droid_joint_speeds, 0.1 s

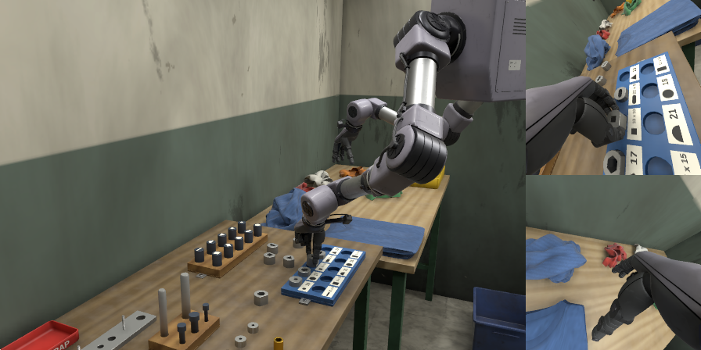R joints 31 -10 76 163 78 -167, 622 -92 207, -13 -1 -99, 97 -19 -12, 96, tips 15 -12 123, 26 105 124, 5 106 125, -16 106 122, -40 102 103. L joints -41 35 111 47 -31 -31, 237 369 47, 2 1 -100, -87 49 -2, 28, tips 15 -24 124, 22 -68 125, 5 -68 125, -12 -43 56, -28 -40 51. Torso joints 678. Base. Camera -702 1149 585, 82 -53 -24, -54 -84 0

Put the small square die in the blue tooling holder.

[-0.01, 0.00, 0.01, 0.00, 0.00, 0.00, 0.00, 0.000, 0.000, 0.000, 0.000, 0.000, 0.000, 0.000, 0.000, 0.000, 0.000, 0.000, 0.000, 0.000, 0.000, 0.000, 0.05, -0.06, -0.06, 0.03, -0.02, -0.09, 0.86, 0.000, 0.000, 0.000, 0.000, 0.000, 0.000, 0.000, 0.000, 0.000, 0.000, 0.000, 0.000, 0.000, 0.000, 0.000, 0.000, 0.000, 0.000, 0.00]
